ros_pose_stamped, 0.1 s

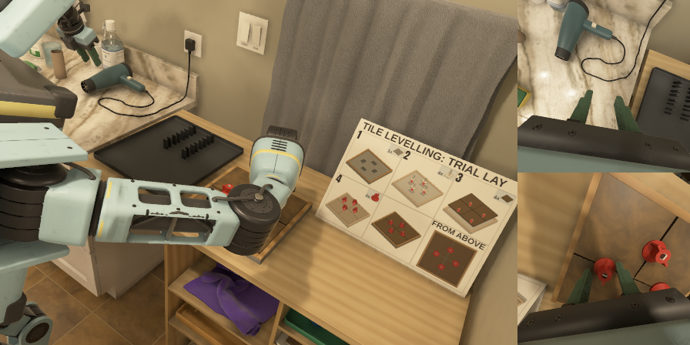R 596 -291 51, 0 0 -100, -73 69 0, 43. L 540 446 217, 41 11 -90, 26 -97 0, 40. Base. Camera -92 -742 752, 66 48 -59, 66 -74 13
right_pose: {position: {x: 0.5958, y: -0.2914, z: 0.0511}, orientation: {x: 0.395, y: -0.919, z: 0.001, w: 0.002}}
right_gripper: {position: 0.0430}
left_pose: {position: {x: 0.5396, y: 0.4458, z: 0.2171}, orientation: {x: -0.967, y: -0.127, z: -0.217, w: 0.029}}
left_gripper: {position: 0.0397}
base: {forward: 0.0000, left: 0.0000, turn_left: 0.000}

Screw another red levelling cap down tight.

right_pose: {position: {x: 0.5950, y: -0.2908, z: 0.0511}, orientation: {x: 0.397, y: -0.918, z: 0.002, w: 0.002}}
right_gripper: {position: 0.0443}
left_pose: {position: {x: 0.5395, y: 0.4459, z: 0.2171}, orientation: {x: -0.967, y: -0.127, z: -0.217, w: 0.029}}
